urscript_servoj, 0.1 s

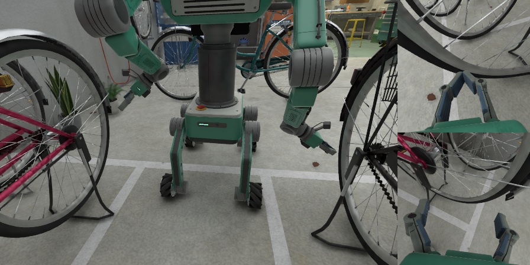R joints 77 -7 8 138 57 85 56, 144 -392 423, 26 -73 -64, -94 -33 0, 116. L joints 50 -1 -7 93 64 62 50, 84 506 220, 4 84 -54, 100 -5 0, 0. Torso joints 11. Base. Camera 907 103 724, -86 -18 -47, -19 98 -3
servoj([1.3474, -0.1139, 0.1381, 2.4017, 0.9946, 1.4911, 0.9745]) # right
rq_move(0) # right
servoj([0.8708, -0.0169, -0.1152, 1.6207, 1.1140, 1.0870, 0.8800]) # left
rq_move(255) # left
set_torso([0.011])
set_base([0.000, 0.000, 0.0000])

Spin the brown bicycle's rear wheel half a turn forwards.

servoj([1.3467, -0.1141, 0.1381, 2.4007, 0.9950, 1.4912, 0.9744]) # right
servoj([0.8450, 0.0095, -0.1078, 1.4690, 1.0932, 0.9849, 0.7780]) # left
rq_move(254) # left
